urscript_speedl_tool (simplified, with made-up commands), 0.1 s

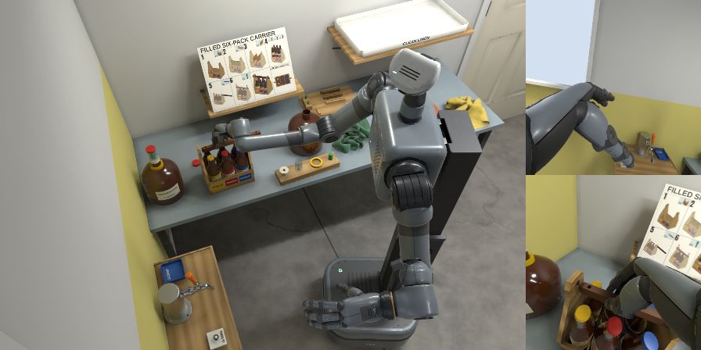R -276 1325 1271, -38 92 -8, -32 -5 95, 8, tips 17 34 123, 25 59 124, 6 59 125, -14 42 57. L 94 1011 434, -67 55 49, 72 34 60, 96, tips 17 13 122, 29 -106 123, 6 -107 125, -18 -107 121. Base. Camera 1565, -4 77 63, 100 6 0

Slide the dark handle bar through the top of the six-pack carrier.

right: speedl(in_tool([0.027, -0.001, 0.009, 0.00, 0.00, 0.00]), a=5)
right: rq_move(255)
right: set_thumb([0.000, 0.000, 0.000])
right: set_index([0.000, 0.000, 0.000])
right: set_middle([0.000, 0.000, 0.000])
right: set_ring([0.000, 0.000, 0.000])
left: speedl(in_tool([0.000, 0.000, 0.000, 0.00, 0.00, 0.00]), a=5)
left: rq_move(0)
left: set_thumb([0.000, 0.000, 0.000])
left: set_index([0.000, 0.000, 0.000])
left: set_middle([0.000, 0.000, 0.000])
left: set_ring([0.000, 0.000, 0.000])
set_base([0.000, 0.000, 0.00])
